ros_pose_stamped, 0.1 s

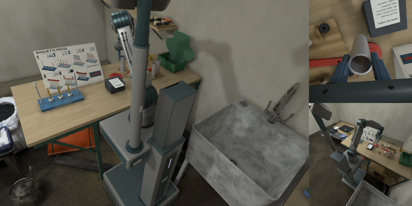R 568 -180 227, 0 0 -100, 23 97 0, 37. Base. Camera -500 478 866, 54 -54 -65, -63 -77 11
pose: {position: {x: 0.5679, y: -0.1801, z: 0.2271}, orientation: {x: -0.116, y: -0.993, z: -0.001, w: 0.000}}
gripper: {position: 0.0374}
base: {forward: 0.0000, left: 0.0000, turn_left: 0.000}

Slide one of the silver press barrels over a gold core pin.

pose: {position: {x: 0.5714, y: -0.1268, z: 0.2537}, orientation: {x: -0.083, y: -0.997, z: -0.001, w: 0.000}}
gripper: {position: 0.0274}
